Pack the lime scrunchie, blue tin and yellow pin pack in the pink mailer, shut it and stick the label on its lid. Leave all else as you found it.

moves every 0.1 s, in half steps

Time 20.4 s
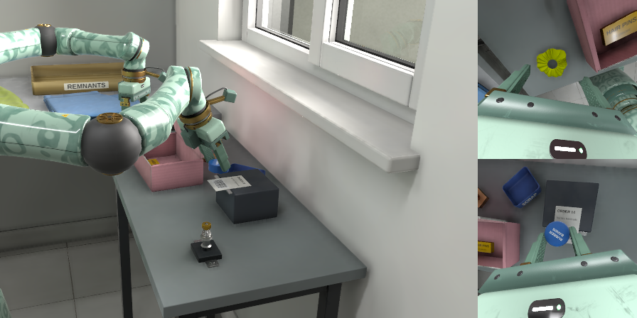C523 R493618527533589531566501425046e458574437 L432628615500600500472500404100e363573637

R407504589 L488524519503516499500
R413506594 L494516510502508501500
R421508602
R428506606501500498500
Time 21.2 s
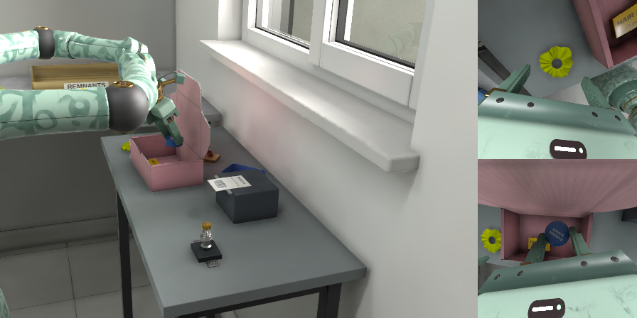C523 R464621570535589531566500425046e453573480 L431631617500600500467500406100e361575638

R467500595505504493500
R477498571504504495500
R488498545
R494498526503500499500
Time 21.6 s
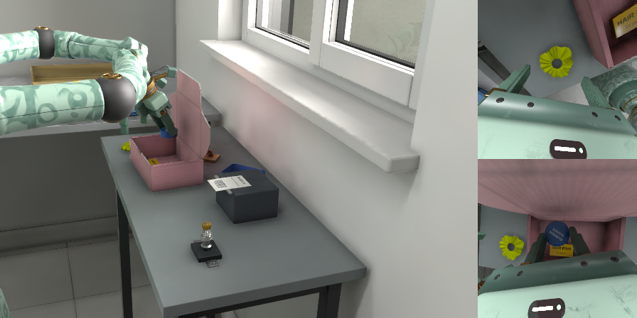C523 R458621587538587532564500423046e444573496 L431631617500600500467500406100e361575638

R498498510503500499500
hold
hold
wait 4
R501498498
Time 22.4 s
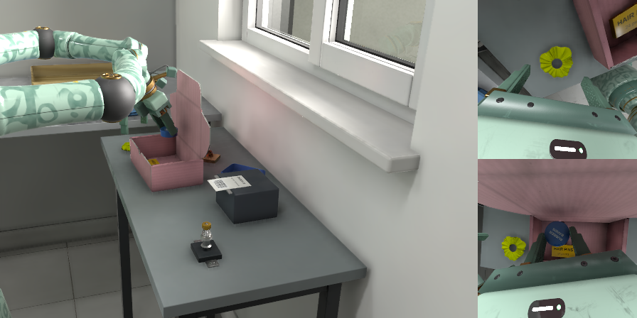C523 R458621588539586532564500423046e444573497 L431631617500600500467500406100e361575638

hold
hold
hold
R498508499 L498508499
R498520499 L498520499
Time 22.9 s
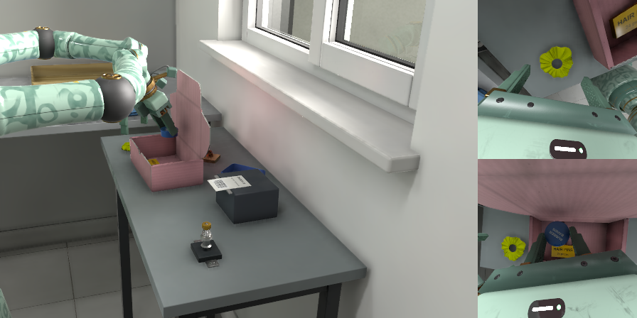C523 R458622587539586532564500423046e444574497 L430632617500600500467500406100e361575638

R500542500 L500540500
R499560502 L500554500
R499570502e495534502 L500552500
R498568499e495532502 L498538499
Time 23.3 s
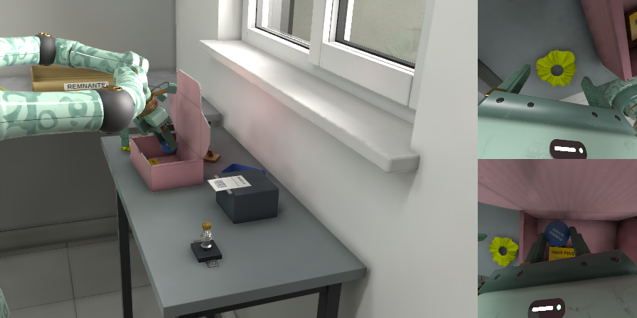C523 R458634588539586532564500423046e443580498 L431642618500600500467500406100e361580637

R499554497e494528500 L498524499
R499536497 L498514499
R498522499 L498506499
R498514499500500500512 L500502500501502498460
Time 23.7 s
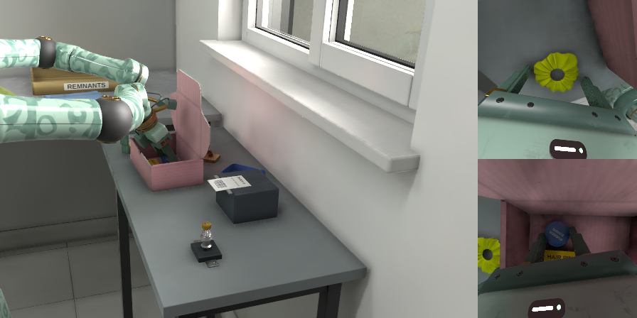C523 R458643588539586532564500423046e442585498 L430646618500600500467500406100e361582637

L500500500501502498460
L498500499500500500460
R500498500 L498498499500500500490
L498498499500500500490
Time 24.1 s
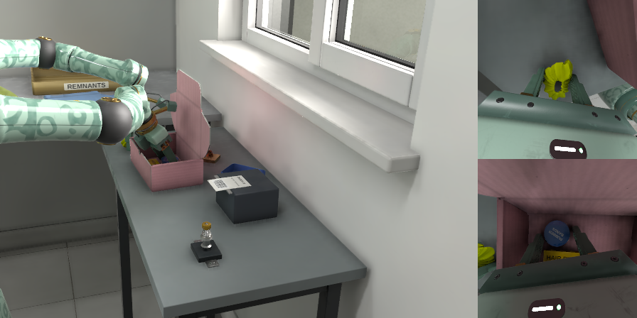C523 R458644588538586532564500423058e441586498 L430647618500600501466501406049e361582637

L500498500500500500490
L500498500500500500490
L501498498500500500490
L499498497500500500490
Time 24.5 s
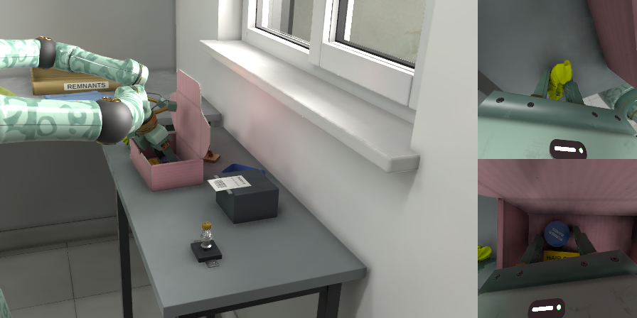C523 R458644588538586532564500423058e441586498 L430647618500600501466501406030e361582637

L498498499500500500490
L498498499500500500495
hold
L500500500
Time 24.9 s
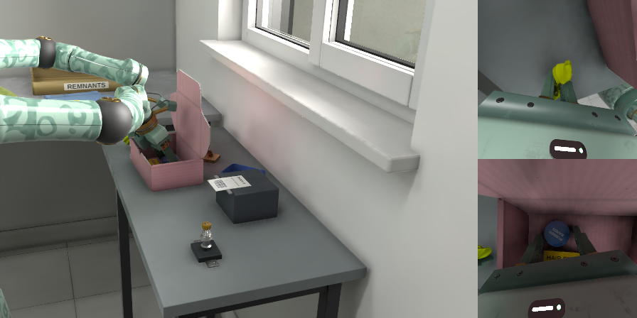C523 R458644588538586532564500423058e441586498 L430646618500600500466501406012e361582637

hold
hold
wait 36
R498490499
R499474497 L498496499
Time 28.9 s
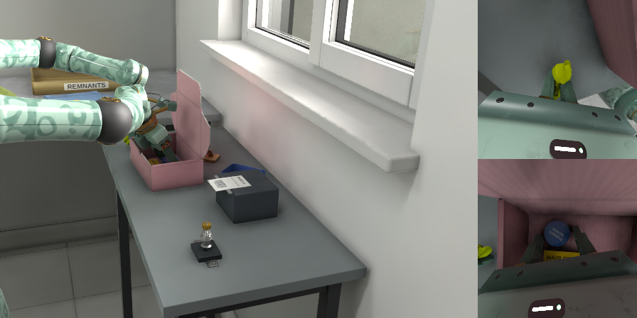C523 R458643588538586532564501423058e442585498 L430647618500600500466501406012e361582637

R500450489 L498486499
R503430477499498502500 L499472497
R506428444495498507500 L502444494
R509436411494498508500e552454422 L507418488
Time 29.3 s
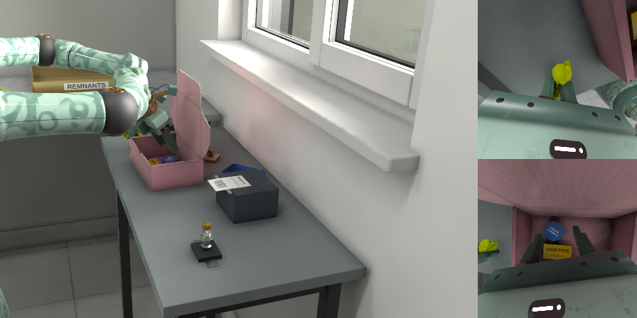C523 R459630582536588532564501424058e447578492 L431640617500600500466500406012e361579637

R511450390494498510500 L521408461499500497500
R511460379491498511500 L535412432
R512466377491498511500 L545438408499500497500
R512470377490500513500 L549464392
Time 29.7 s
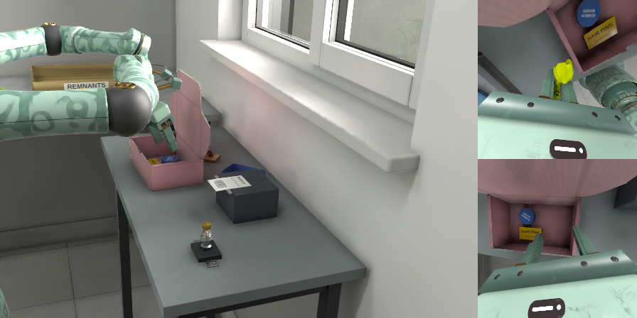C523 R461621557530591528566502425058e457571470 L438623604503600500466501406012e370571634

R512474377490500513500 L548488384500500500500
R512474377493500512500 L550500384501500503500
R511474375493500512500 L555508388
R509476374491500511500 L561508395
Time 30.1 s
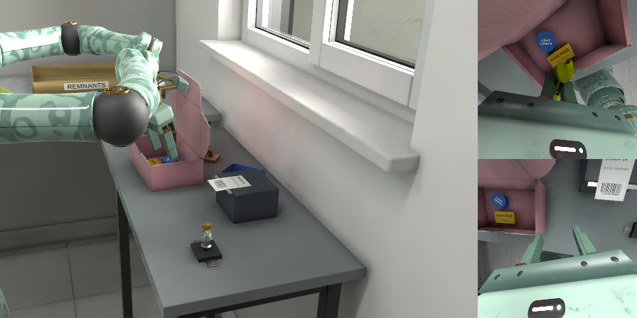C523 R464615531522595524566504425058e459566445 L449622579501600500466501406012e389568621

R509476378491502511500 L558508418500500500500
R507476384493502512500 L547504444
R507480405494502508500 L531500467500500500500
R503486430495500507500 L518500483
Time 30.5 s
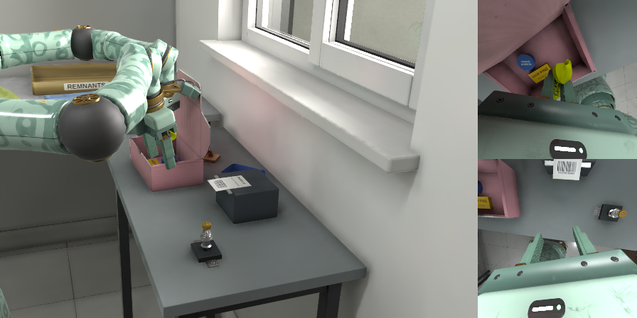C523 R466610507515597519565505424058e454564424 L459623565500600501466501406012e401568608

R502492458496500505500 L509500495
R502496475
R499498487 L500498500
hold
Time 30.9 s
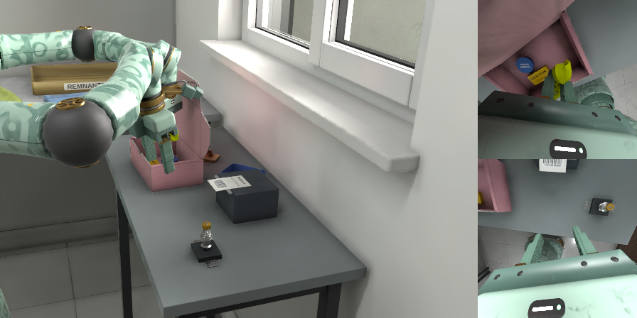C523 R467609500513598518564505424058e451563418 L460623564500600501466501406012e401568607

hold
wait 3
R499498502
hold
hold
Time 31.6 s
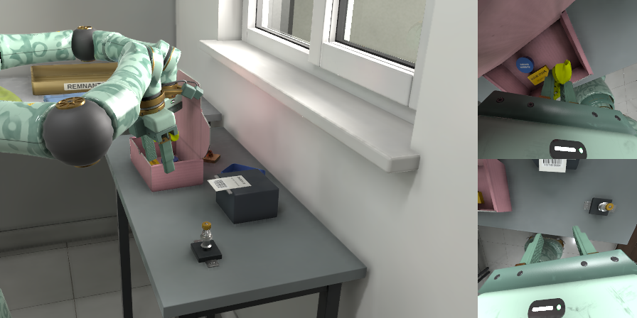C523 R467609500513598517564505424058e451563419 L460623564500600501466501406012e401568607

hold
L498506499
L498518499
L498540499
L498560499
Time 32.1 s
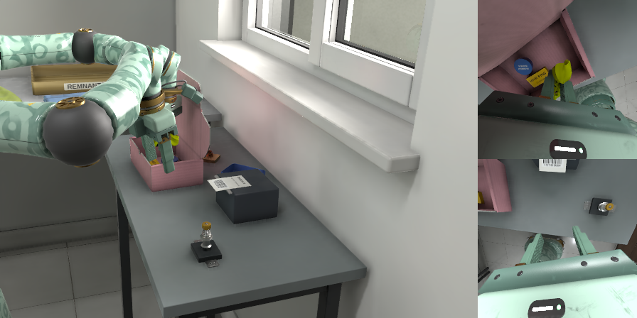C523 R467609500513598517564505424058e451563419 L460628564500600501466501406012e401571607

L501570498
L500568500
L498554499
L498536499
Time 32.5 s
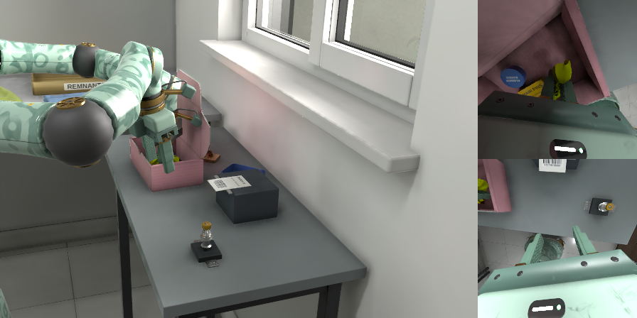C523 R467609500513598517564505424058e451563419 L460641564500600501466501406012e401580606

L498522499
L500514500500500500540
L500506500500500500540
L498500499500500500540
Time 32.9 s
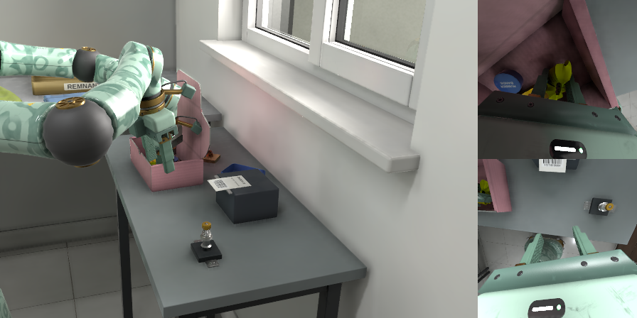C523 R467609500513598517564505424058e451563419 L460646564500600501466501406048e401582606

L498498499500500500512
R499498502500500500477 L500496500
R501496509499494502500 L500488500
R504490521503486503500 L497474501
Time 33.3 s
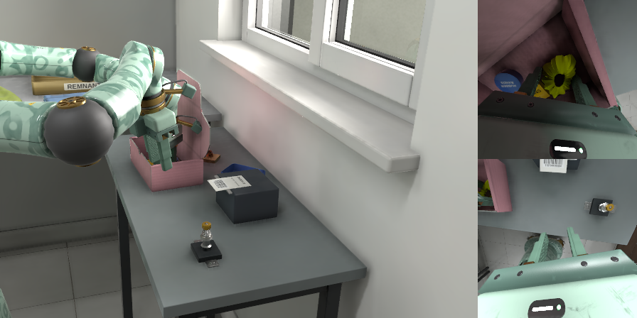C523 R467609501513598517565505424038e452563419 L460645564500600501466501406060e401582606

R510478543509474504500 L495444502499502497500
R520466567514460504500 L489416506497504497500
R529452586518448503500 L470402520497512492500
R536446595523442503500 L452400537495520487475
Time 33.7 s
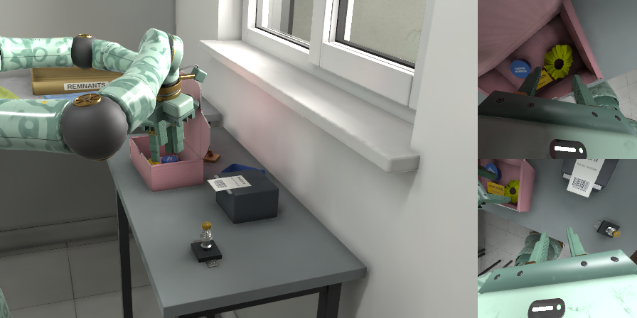C523 R470603512505596526581512442035e455564429 L459632565503600499464500407060e398573612

R539442599529440499500 L449402555494528484500
R540442597530442495500 L455406568494532484500
R540444597533444494500 L466410577494536489500
R535446599536444491500 L477412586495538491500
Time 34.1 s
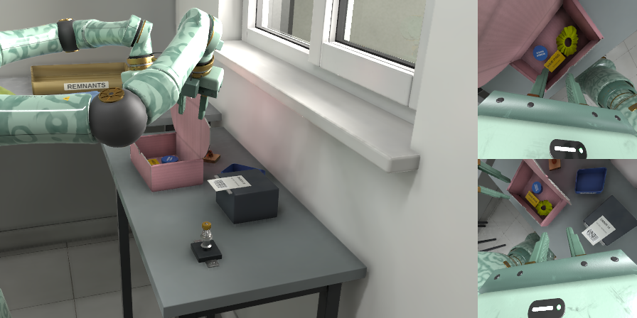C523 R480590535487588546598519491035e459566448 L449608580514599492442502419035e382566627

R527448602538444487500 L493422595492540492500
R517454600538448486500 L507434603492540492500
R503468586533458488500 L523454607490540492500
R495480565527470492500 L534476605490540492500
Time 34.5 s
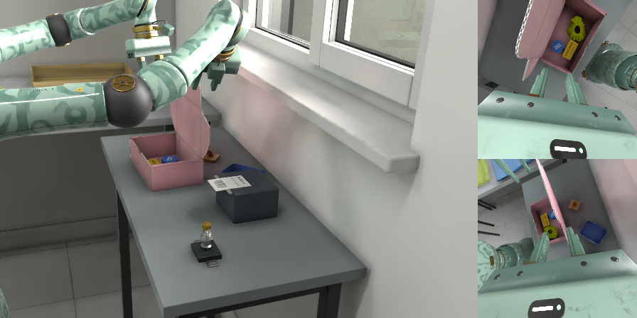C523 R484580556473575560594508532035e456566470 L450594602516597481420501439035e375564631

R491490542518482494500 L534496585493532495500
R493496523510490496500 L529506560495522496500
R496496509 L521508537497512497500
L513506521499506497500
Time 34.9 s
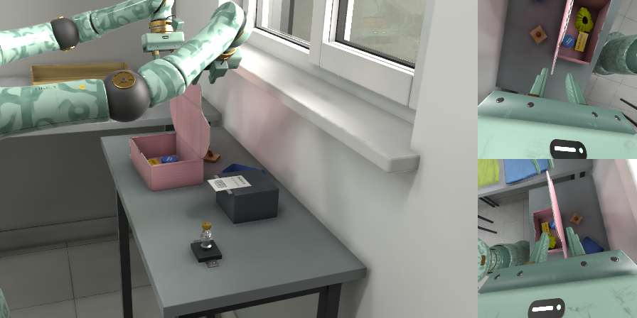C523 R483579562469570564591502542035e455566476 L456595617514595473411501455035e379566629

L505502509
hold
hold
hold
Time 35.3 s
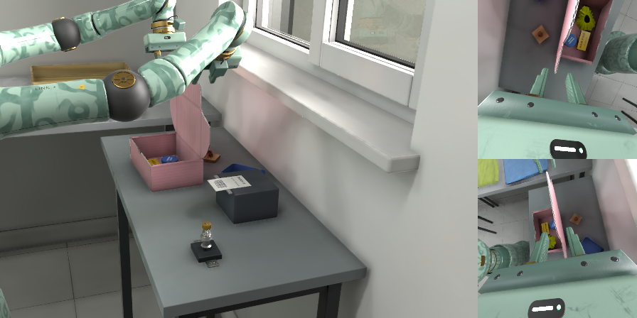C523 R483579562469570564591502542035e455566476 L457595618515595473410501456035e380567628

R497504503 L501506498
R492510508 L502516494
R488520519 L505530489
R485526526 L505542487500502500500
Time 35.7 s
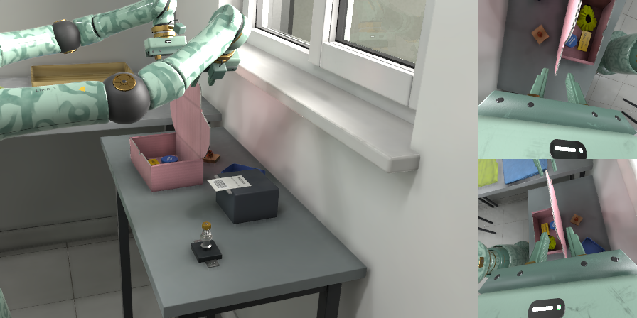C523 R482582564469570564591502542035e454568477 L457599617515595473410501456035e380569628

R486526524 L505540489
R491522518 L504530491
R493514512 L501520492
R494508508500500500465 L500512494500500500465
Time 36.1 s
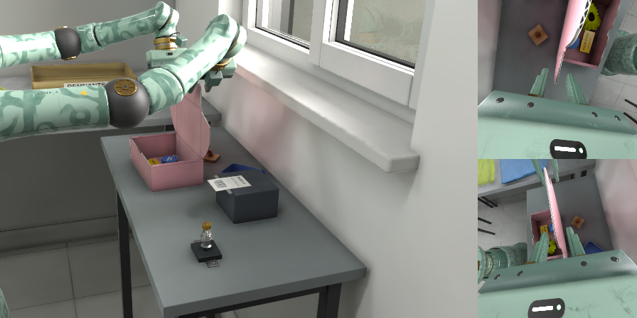C523 R480586569469570564591502542035e454571480 L458606615514595473410501457035e380573628

hold
R498500499
hold
hold
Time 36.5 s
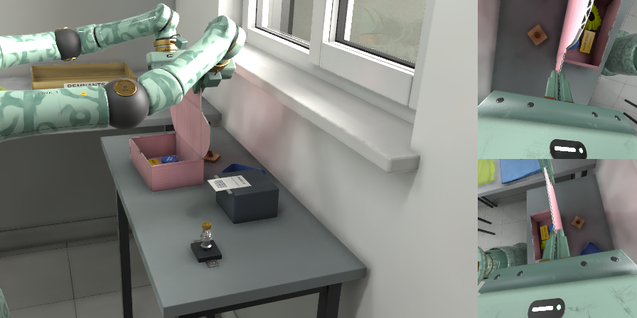C523 R479587569469570564591502542002e453571480 L459607614514595473410501457002e381573628

hold
R498498499502500496500
R496500498504500491500
R493500495510500480500
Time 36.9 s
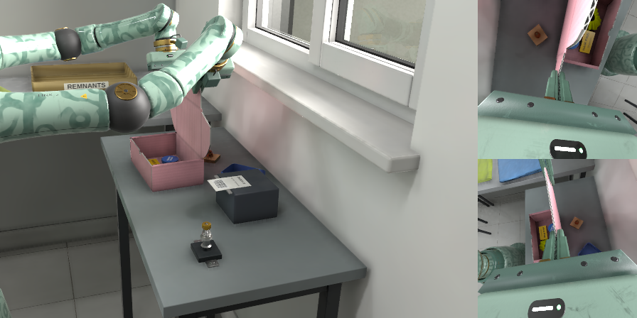C523 R479587569472570566591496542002e454572478 L459607614514595473410501457002e381573628

R490502494516500468500
R484504491521500455500
R482508491525500445500
R482512491527500440500
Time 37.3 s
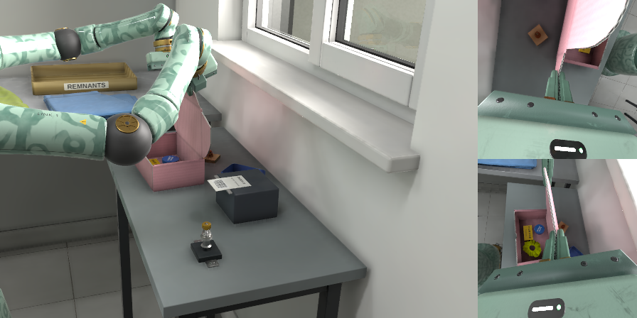C523 R475588568497563577583458538002e457582465 L459607615515595473410502457002e380574628

R482516491528500438500
R484518491528500438500
R488520493526500437500
R490522494525500439500
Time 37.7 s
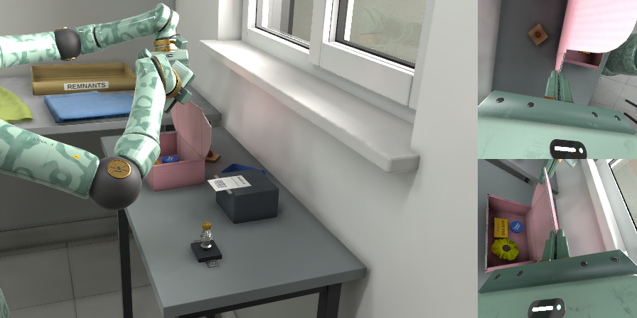C523 R472591566522540589553419524002e454598453 L459607615514595473410501457002e380573628

R491524496524500441500
R493522497522502446500
R494520498518502456500
R498514499512502470500
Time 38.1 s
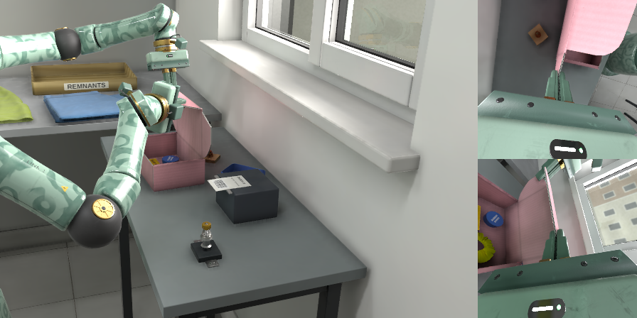C523 R470594565532516593522403509002e446614447 L459607615514595474410502457002e380573628

R500510500505502483500
hold
R502504501499500497500
hold
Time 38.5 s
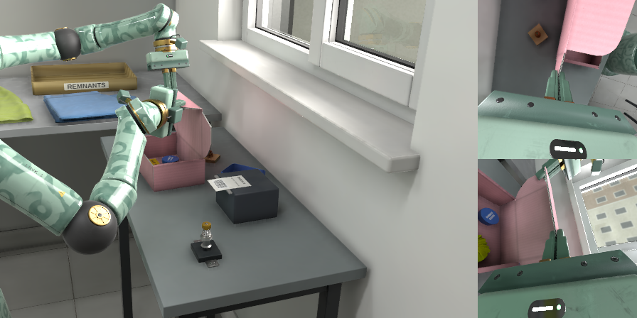C523 R470595565533510594514401505002e444617446 L459607615514595474410501457002e380573628

hold
R502500501496502505533
R502498501494502510500
R504494502490502520500
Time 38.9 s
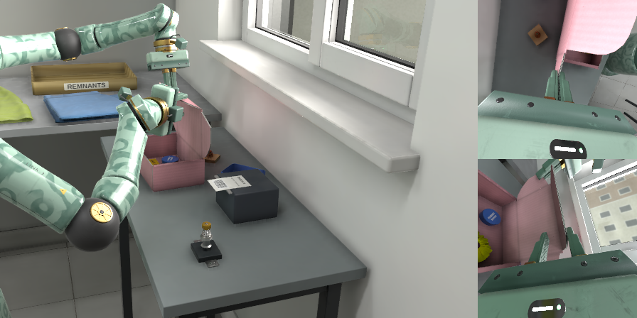C523 R470595565532514594520402508035e445615447 L459607614514595473410501457002e381573628

R502488501485500531500
R504482502480500544500
R505478498474500552500
R504470484475500550500
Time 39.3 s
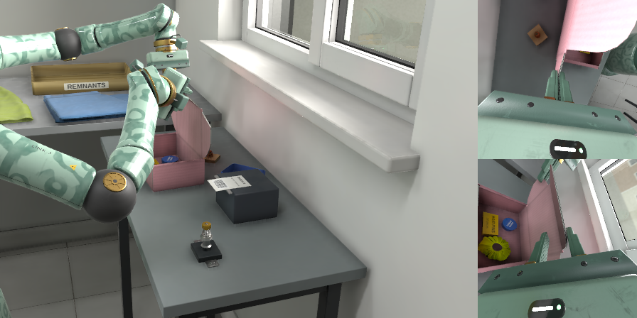C523 R471592565525535590547414521035e452603450 L459607614514595473410501457002e381573628

R501464470479500545500
R497464464484500532500
R497472466490500520500
R505486472488500514500
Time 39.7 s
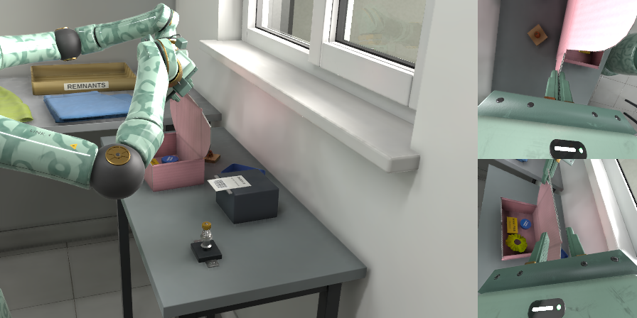C523 R472585558514552584567433531035e456590448 L459607614514595473410501457002e381573628

R515498474481502514500
R529508471470504520500
R541512469458508528500
R546518478452510532500
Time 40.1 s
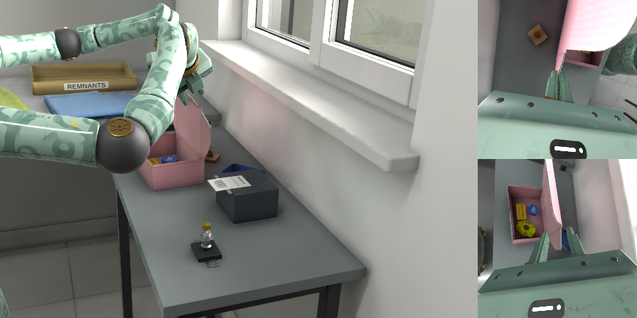C523 R479587552506573568579455542035e458580450 L459607614514595473410501457002e381573628

R547522487449512533500
R541526491450512531500
R532530491452514528500
R517546496461512521500
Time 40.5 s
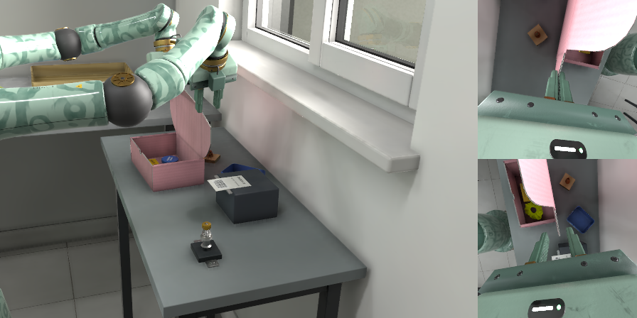C523 R487594550491592537589491544035e457565468 L459607614514595473410501457002e381573628

R505558504473508513500
R499556508487504505500
R496542509496502500500
R495526507
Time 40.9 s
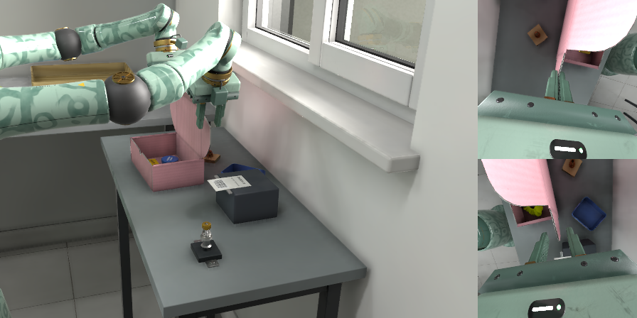C523 R487604552488595529591498542035e455567477 L459607614514595473410501457002e381573628

R496516505500500500465
R497508503
hold
hold
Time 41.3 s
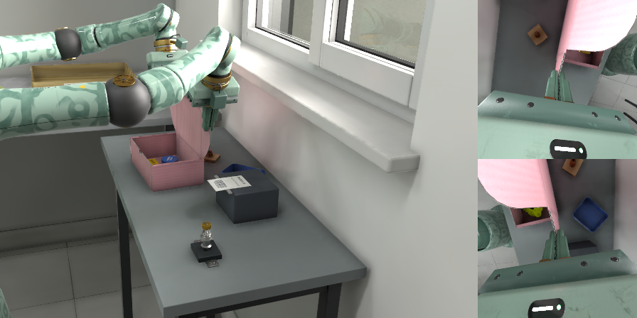C523 R487606553488595529591499542002e455569477 L459607614514595473410501457002e381573628

hold
hold
R498498499500506500500 L498500499500494500500
R494498498500514500500 L495500496500484500500
R488498497500530500500 L490500492500470500500
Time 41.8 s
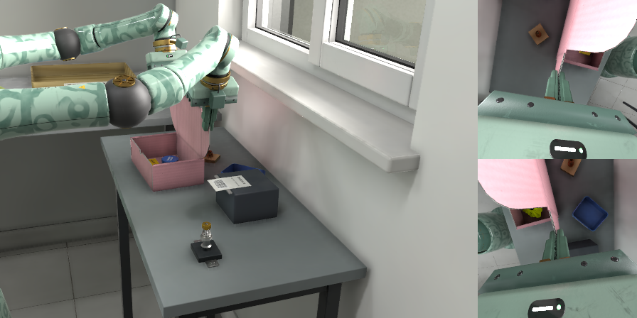C523 R487606553489595529592499539002e455569475 L458607614515595473411501454002e379573629

R484498496500546500500 L486500488500454500500
R477498497500560500500 L483500484500440500500
R474498500499568502500 L483500482499432502500
R473500502499572502500 L485500479499428502500
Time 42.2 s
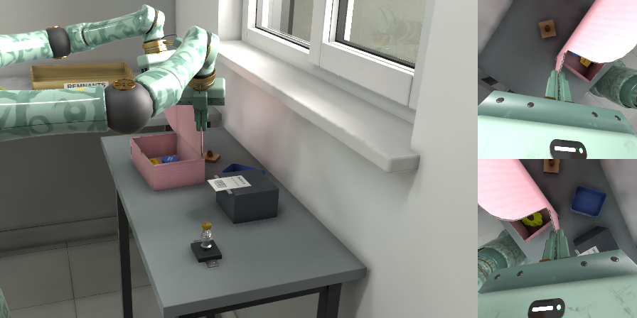C523 R483606552502595532600499497002e457568467 L455607612526595482440501420002e372573633

R474500505499574502500 L488500476499428502500
R475498507499574502500 L491500475499428502500
R476498512499572502500 L493500475499428502500
R479498515500572500500 L495500476500430500500
